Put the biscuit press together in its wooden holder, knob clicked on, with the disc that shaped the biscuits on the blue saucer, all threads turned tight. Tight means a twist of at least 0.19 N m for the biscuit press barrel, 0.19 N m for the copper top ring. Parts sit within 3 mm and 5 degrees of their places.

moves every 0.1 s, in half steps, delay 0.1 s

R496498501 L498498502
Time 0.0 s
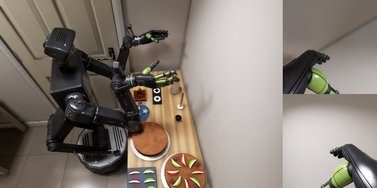C550 R520625390583484554551480416096t515488623i521606624m504606625r487607622l472604602e479713374 L526653488584487447446496416096t515512623i521394624m504394625r487393622l472396602e440728486

B500497499
B500490495
B499479490
L499496490 B499468485
B498459481
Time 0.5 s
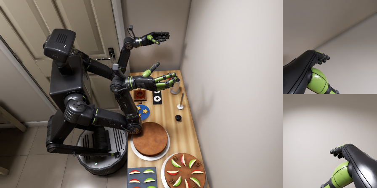C550 R520625380584484552548479415096t515488623i521606624m504606625r487607622l472604602e479713364 L529653478582487444444495418096t515512623i521394624m504394625r487393622l472396602e444728477

B498452477
R499498496 B498447475
B498443473
B497440472
B497441472
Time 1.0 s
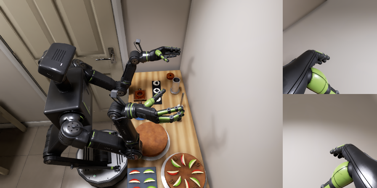C550 R522625337589484543540480411096t515488623i521606624m504606625r487607622l472604602e479713326 L540653433576487437436496424096t515512623i521394624m504394625r487393622l472396602e454728442

B497443473
B497446475
B498451477
B498458480
B499466484
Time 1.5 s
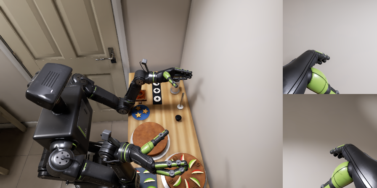C550 R518625295592484535531480407096t515488623i521606624m504606625r487607622l472604602e474713290 L545653390570487430429496430096t515512623i521394624m504394625r487393622l472396602e461728407

B499476489
B500487494
hold
hold
hold
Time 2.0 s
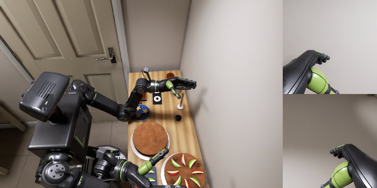C550 R517625287593484533529479407096t515488623i521606624m504606625r487607622l472604602e473713281 L546653381569487429428496431096t515512623i521394624m504394625r487393622l472396602e462728399

hold
hold
hold
hold
hold
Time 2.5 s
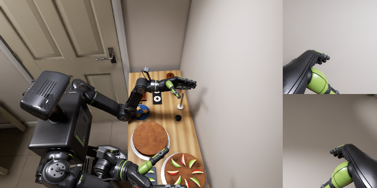C550 R517625286593484533529480407096t515488623i521606624m504606625r487607622l472604602e473713281 L546653380569487428427496431096t515512623i521394624m504394625r487393622l472396602e462728399

hold
R498490502e500494500 L498492502e500494500
R498478502e500480500 L498478502e500480500
R496462501e500466500 L496462501e502464500
R496450501e504454501 L496450501e504454501
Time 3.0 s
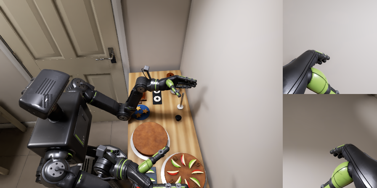C550 R517621287593484533529480407096t515488623i521606624m504606625r487607622l472604602e473709281 L546649381569487428427496431096t515512623i521394624m504394625r487393622l472396602e462723399

R496448501e504450502 L498448502e506452499
R498454502e502458502 L498454502e502456500
R498458502e498462500 L498458502e500460500
R498458502e498462500 L498460502e500460500
R496458501e500462500 L498458502e500460500
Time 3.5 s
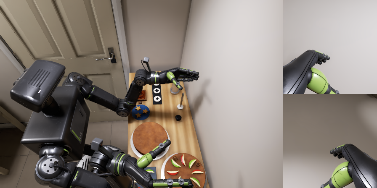C550 R517607287593484533529480407096t515488623i521606624m504606625r487607622l472604602e474696281 L546635381569487428427496431096t515512623i521394624m504394625r487393622l472396602e463711399

R496460501e498464500 L496460501e500462500
R496464501e496470499 L496466501e496466501
R498476502e492482499 L496478501e492476501
L498490502
hold
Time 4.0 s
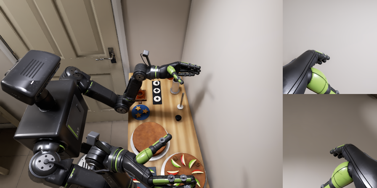C550 R517601287593484533529480407096t515488623i521606624m504606625r487607622l472604602e473689281 L546629381569487428427496431096t515512623i521394624m504394625r487393622l472396602e462704399

R496498501
hold
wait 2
Li498500500m500512501r500507501l500501500
Li496500500m500543488r500533498l502518507
Li495500500m501559464r502562474l505549500
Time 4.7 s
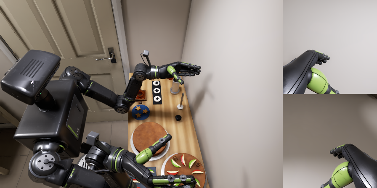C550 R517602287593484533529480407096t515488623i521606624m504606625r487607622l472604602e473689281 L546630381569487428427496431095t515512623i519394624m504410625r487404623l472400604e462704399

Lm502545454r502556453l507563475
Li498500500m502521464r503533451l505546453
Lm501505484r502508471l503518460
Lm501502493l500501479
Lm500501495l501500496
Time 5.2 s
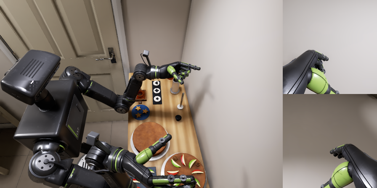C550 R517602287593484533529480407096t515488623i521606624m504606625r487607622l472604602e473689281 L546629381569487428427496431071t515512623i516395624m506456578r490461570l478462563e462704399

L493508505t500490501i499510501r500499496l501499496e494508515
L488528515500498500500t500488501i499511501e482524544
L479552525504492502500t500487501i500513501l500499498e469536567
L469572536507484507500t500488500i500506500e457542579
L465586540510472513500t500488501i501513501m500500499r500500499l500500499e451538580
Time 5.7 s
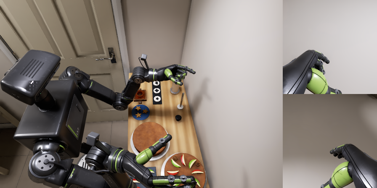C550 R517602287593484533529480407096t515488623i521606624m504606625r487607622l472604602e473689281 L541643387575493435434496425047t515496624i515409625m506457574r490460566l479461560e456711412

L463592539514460520500t500496500i500504500m500500501l500500501e458526575
L463594536515454524500t500487500i500513500m500500499l500500499e470512563
L463594536515450526500t502472495i502527496m500500497r500500497l500500498e479508538
L465594536514448528500t500502500i500498500m500499500r499500500l501500500e482512500
L465594536510448532500m500500501r500500501l500500501e479524461
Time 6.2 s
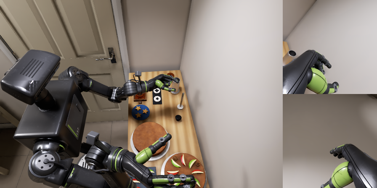C550 R517601287593484533529480407096t515488623i521606624m504606625r487607622l472604602e473689281 L533668398594517470470497405015t516474623i516432624m506457572r490460564l479461558e447716424

L467594536506448533500
L467596536504446533500m500500501
L469596536500446532500
L469596536498448534500e493508461
L471596537494448533500e498502466
